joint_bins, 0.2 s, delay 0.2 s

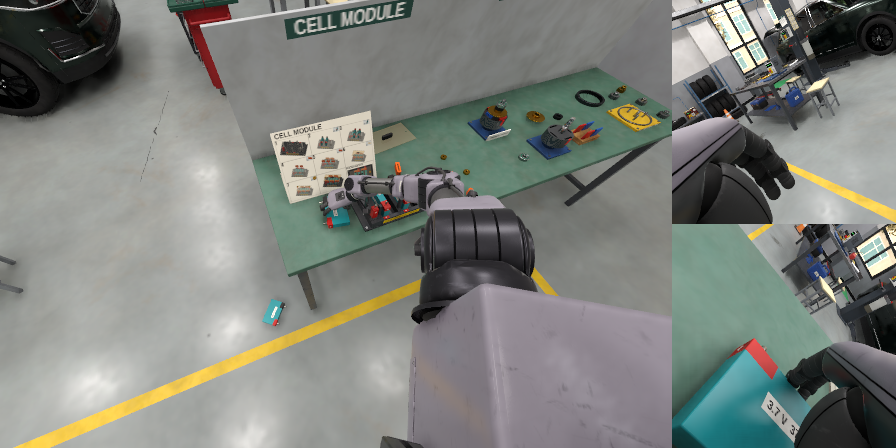R joints -18 52 62 105 -24 -87, 288 -664 822, 11 -29 -95, 93 36 0, 86, tips 15 -2 125, 25 99 125, 5 98 125, -12 41 59, -27 38 54. L joints -57 8 135 -1 -23 17, 229 275 985, 30 -14 -94, -95 -10 -29, 42, tips 15 -18 124, 23 -75 125, 5 -75 125, -13 -76 122, -34 -76 109. Torso joints 617. Base. Camera 173 -67 1715, 10 -51 -86, -98 -19 0

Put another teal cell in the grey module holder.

124 131 133 128 130 133 188 128 128 128 128 128 128 128 128 128 128 129 128 128 129 127 128 127 128 129 128 126 112 128 128 128 128 128 128 128 128 128 128 128 128 128 128 128 128 128 128 128
